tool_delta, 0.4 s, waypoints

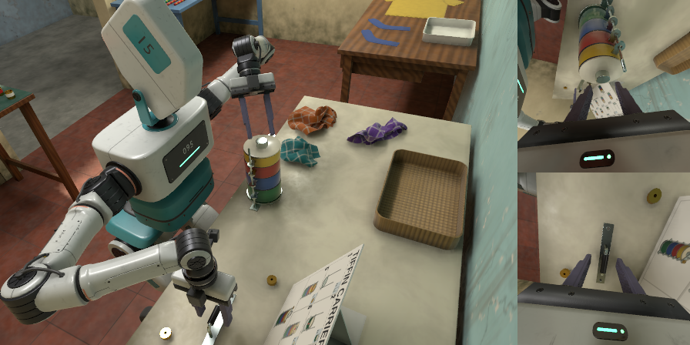R -156 806 409, 0 100 0, 93 0 -37, 60. L -33 609 858, 14 71 -69, 98 0 19, 55. Base. Camera 855, -4 66 75, 100 6 0

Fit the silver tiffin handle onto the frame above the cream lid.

R500500500 L492530470491507488503 B500500500
